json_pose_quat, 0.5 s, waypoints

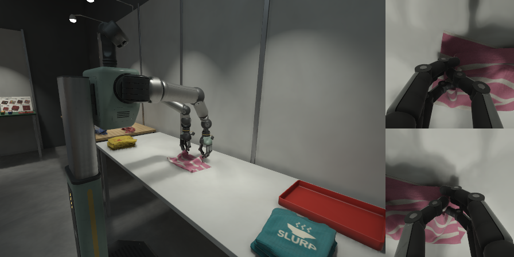R 647 -89 51, -1 0 -100, 22 -98 0, 1, tips 0 -12 144, 23 -7 141, 0 7 147, -23 -3 144. L 606 82 55, -1 0 -100, 3 -100 0, 0, tips 0 3 142, 23 7 141, 0 -13 149, -23 8 141. Base. Camera -274 -970 533, 65 72 -22, 74 -67 1
{"right": {"position": [0.647, -0.089, 0.051], "rotation": [0.001, 0.994, 0.111, -0.007], "gripper": 0.001, "thumb": [0.000, -0.012, 0.144], "index": [0.023, -0.007, 0.141], "middle": [0.000, 0.007, 0.147], "ring": [-0.023, -0.003, 0.144]}, "left": {"position": [0.606, 0.082, 0.055], "rotation": [0.001, 1.000, 0.013, -0.003], "gripper": 0.000, "thumb": [0.000, 0.003, 0.142], "index": [0.023, 0.007, 0.141], "middle": [0.000, -0.013, 0.149], "ring": [-0.023, 0.008, 0.141]}, "base": [0.000, 0.000, 0.000]}

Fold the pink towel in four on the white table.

{"right": {"position": [0.631, -0.092, 0.061], "rotation": [0.001, 0.994, 0.112, 0.005], "gripper": 0.000, "thumb": [0.000, 0.008, 0.133], "middle": [0.000, -0.008, 0.141], "ring": [-0.023, -0.011, 0.140]}, "left": {"position": [0.600, 0.084, 0.064], "rotation": [0.003, 1.000, 0.004, 0.007], "thumb": [0.000, -0.013, 0.132], "index": [0.023, 0.007, 0.140], "middle": [0.000, 0.007, 0.140], "ring": [-0.023, 0.009, 0.141]}}
